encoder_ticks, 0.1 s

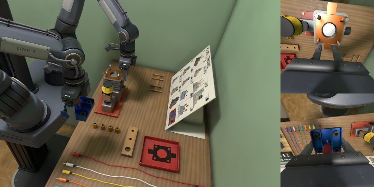R joints 19 -2 44 125 -18 66 34, 289 -156 1059, 0 0 -100, 1 100 0, 88. L joints -18 20 -6 116 -23 51 28, 388 168 980, 0 0 -100, -1 100 0, 36. Torso joints 537. Base. Camera 543 -636 1623, -7 73 -68, 98 18 10
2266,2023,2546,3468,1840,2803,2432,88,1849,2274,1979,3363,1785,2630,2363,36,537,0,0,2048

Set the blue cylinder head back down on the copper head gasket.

2256,2037,2558,3461,1834,2808,2457,78,1846,2263,1982,3356,1789,2648,2359,36,538,0,0,2048
